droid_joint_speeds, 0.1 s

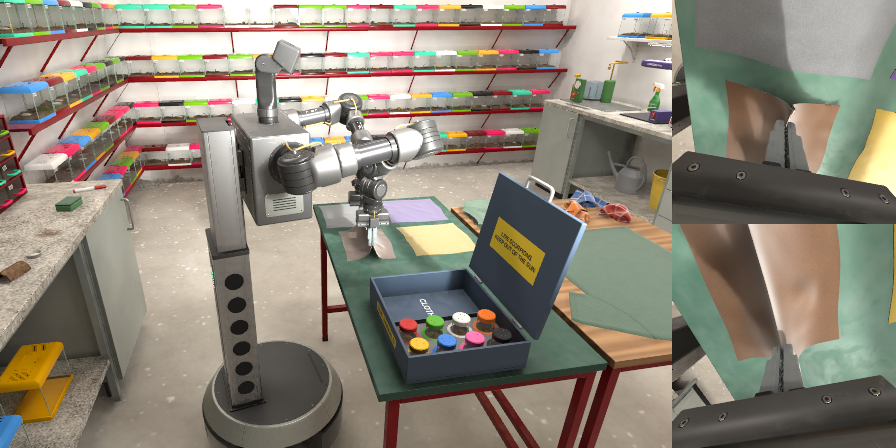R joints 101 5 -122 122 -58 -6 126, 380 -82 61, 0 0 -100, 97 -24 0, 2. L joints 100 11 -120 115 -61 -3 -93, 426 103 60, 1 0 -100, 97 -24 1, 2. Torso joints 710. Base. Camera -245 -1392 799, 32 85 -42, 94 -35 0

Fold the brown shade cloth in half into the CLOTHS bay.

[0.29, 0.02, 0.06, 0.14, 0.05, 0.23, 0.11, 0.99, 0.22, 0.04, 0.12, 0.14, -0.07, 0.20, 0.10, 1.00, 0.014, 0.000, 0.000, 0.00]
